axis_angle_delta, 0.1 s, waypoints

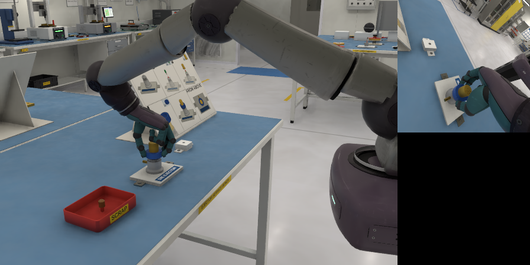R 585 -183 66, 0 0 -100, -88 -47 1, 36, tips 14 20 124, 25 72 125, 6 71 126, -10 43 56, -22 41 51. Base. Camera 232 711 444, 24 -92 -32, -97 -25 -1

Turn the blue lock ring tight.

position: 0.1 -0.1 0.3; rotation: -0.62 0.35 -0.70 0.4; gripper: 6.5; thumb: 0.1 -1.9 -0.1; index: 0.0 2.1 0.0; middle: -0.1 2.0 -0.1; ring: 0.0 0.0 0.3; little: 0.1 -0.2 0.3
base: 0.0 0.0 0.0
